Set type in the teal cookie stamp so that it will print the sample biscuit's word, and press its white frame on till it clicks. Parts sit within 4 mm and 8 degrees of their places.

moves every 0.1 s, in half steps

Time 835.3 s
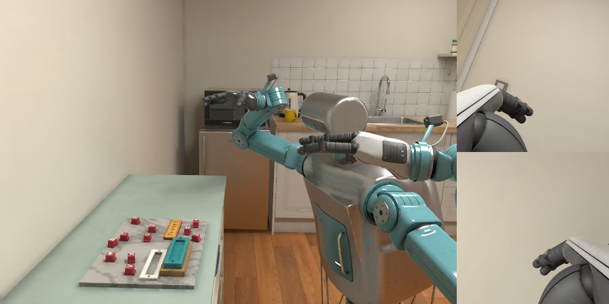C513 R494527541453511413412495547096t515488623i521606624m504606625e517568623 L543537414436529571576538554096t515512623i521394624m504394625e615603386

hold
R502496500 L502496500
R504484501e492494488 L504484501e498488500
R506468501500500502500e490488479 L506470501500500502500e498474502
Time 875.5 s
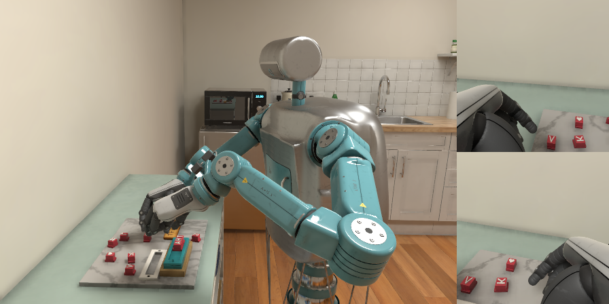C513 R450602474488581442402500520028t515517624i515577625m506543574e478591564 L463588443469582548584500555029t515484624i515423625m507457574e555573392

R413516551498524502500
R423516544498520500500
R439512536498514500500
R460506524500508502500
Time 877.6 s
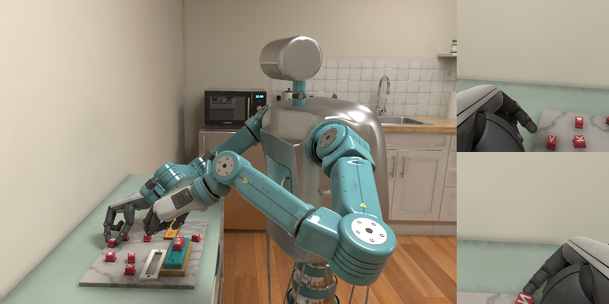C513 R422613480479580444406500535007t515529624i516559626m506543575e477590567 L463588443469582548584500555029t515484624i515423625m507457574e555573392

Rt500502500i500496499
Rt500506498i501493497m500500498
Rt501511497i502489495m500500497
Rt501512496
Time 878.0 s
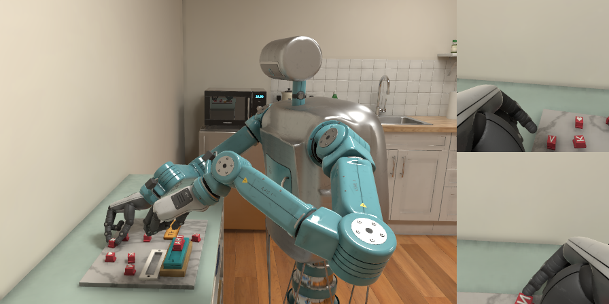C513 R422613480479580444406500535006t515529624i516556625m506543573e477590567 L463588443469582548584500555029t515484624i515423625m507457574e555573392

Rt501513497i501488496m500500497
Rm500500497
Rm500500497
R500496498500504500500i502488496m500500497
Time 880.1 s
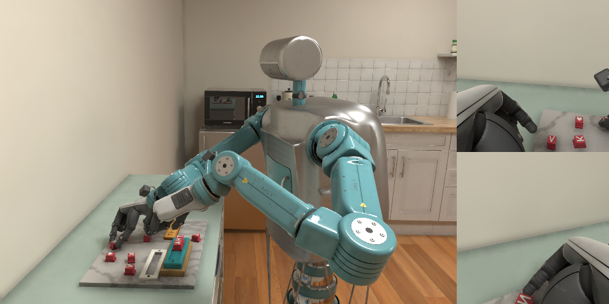C513 R425612476456580459432500573009t515527624i516559626m506545563e478582548 L463588443469582548584500555029t515484624i515423625m507457574e555573392

Rt500493500i499510500m500500503
Rt500495500m500500505
Rt501499500m500497506
Rt501503500m500499506
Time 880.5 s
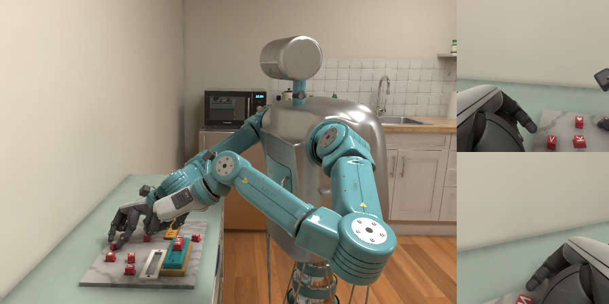C513 R425612476456580459432500573018t515522624i515568626m506544568e478582548 L463589443469582548584500555029t515484624i515423625m507457574e555573392

R500490500500496500500t500499500i500504500m500501504
R498474500500492500500t500493500i500509500m500501504e481480514
R497466503500478500500e472482535
R496472507500458498500i500505499m500500502
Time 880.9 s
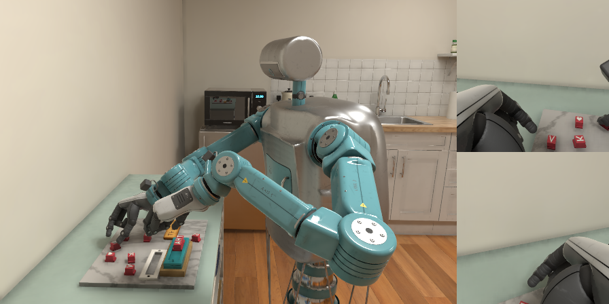C513 R425608476459580455426500567026t515519625i515576626m506544573e475579551 L463589443469582548584499555029t515484624i515423625m507457574e555573392

R495480511500444498500m500500502
R493484513500438500500m500500501
R493488513500436500500
R491492514500434500500e481484586
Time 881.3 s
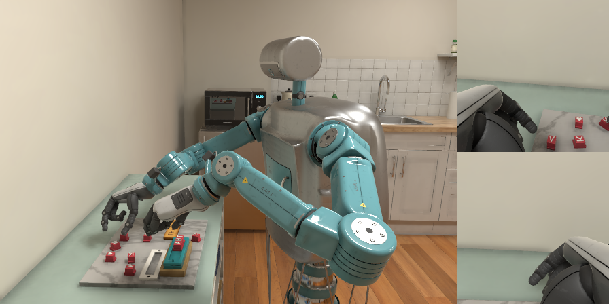C513 R425604478482580443405500531029t515517624i515577625m506544574e470579568 L463588443469582548584500555029t515484624i515423625m507457574e555573392

R491496514498434500500e483478578
R491500514498436498500
R493502515500436498500
R491500514500434500500
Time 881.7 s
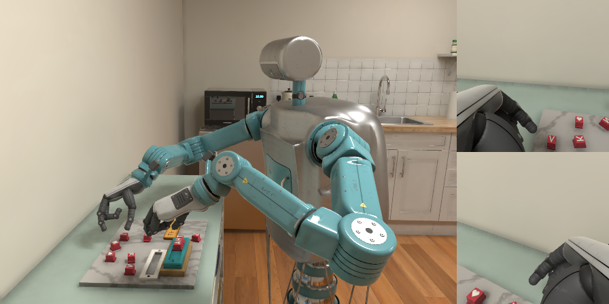C513 R424604480510581442401501484029t515517624i515577625m506544574e467574582 L463589443469582548584499555029t515484624i515423625m507457574e555573392

R491502514498434500500
R489504514498436500500
R489506514498442500500
R489504512498448500500
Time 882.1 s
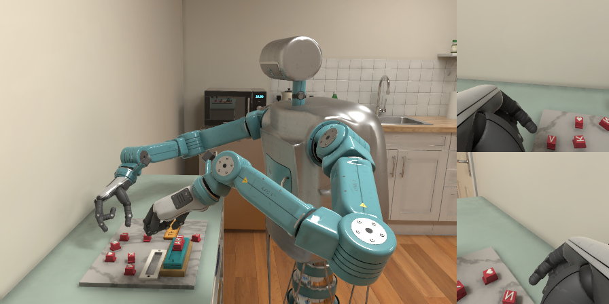C513 R423605484534580451418501443029t515517624i515577625m506544574e465570583 L463588443469582548584500555029t515484624i515423625m507457574e555573392

R496504509500462500500
R499502506500480500500
hold
hold
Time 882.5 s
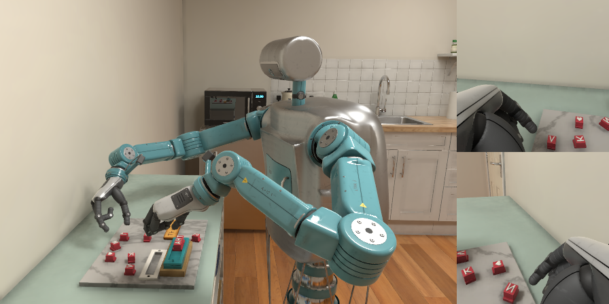C513 R423605486543580458429500429029t515517624i515577625m506544574e465570579 L463588443469582548584500555029t515484624i515423625m507457574e555573392

hold
R504504474t500505500i500496500
R507508450
R506518444t500505500i500496500
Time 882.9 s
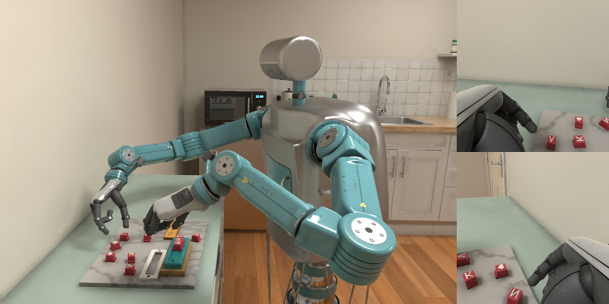C513 R424606481543580458429501429024t515520625i515574625m506544574e465570574 L463588443469582548584500555029t515484624i515423625m507457574e555573392

R503528458t500505500i500496500
R503532476t500504500i500496500
R502528492t500504500i500496500
R500518500t500504500i500496500
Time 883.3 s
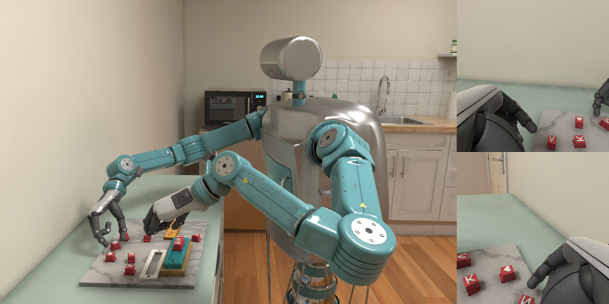C513 R424612475543580458429501429018t515524625i515570625m506544574e467572568 L463588443469582548584500555029t515484624i515423625m507457574e555573392

Rt500505500i500496500
Rt500505500i500496500
Rt500505500i500496500
Rt500505500i500496500
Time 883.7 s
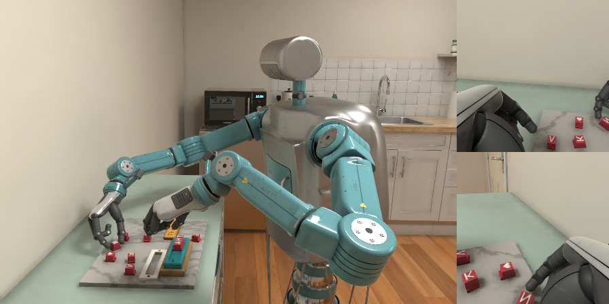C513 R424613475543580458429501429010t515530625i515566625m506544574e467573567 L463588443469582548584500555029t515484624i515423625m507457574e555573392

Rt500505500i500496500
Rt500505500i500496500
Rt500501500i499500500
Rt500504498i500496499m500500499
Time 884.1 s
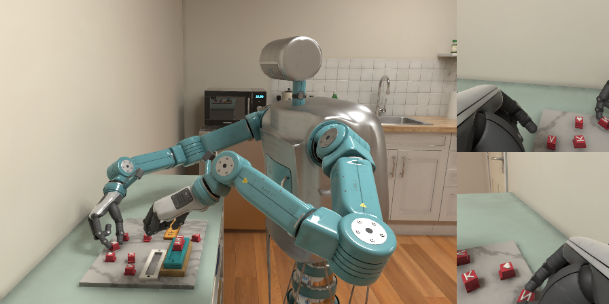C513 R424613475543580458429500429005t516533625i515563626m506544574e467573568 L463588443469582548584500555029t515484624i515423625m507457574e555573392

Rt500509497i501492497m500500497
Rt501512496i502488496
Rm500500497
Rm500500497
